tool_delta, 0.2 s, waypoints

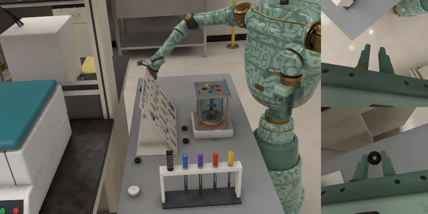R -164 909 1813, -50 87 7, 13 0 99, 28. L 398 640 1021, 1 100 -1, 78 0 63, 20. Base. Camera 982, -3 50 87, 100 6 0

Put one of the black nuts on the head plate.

R509483444507500487472 L500500500 B500500500
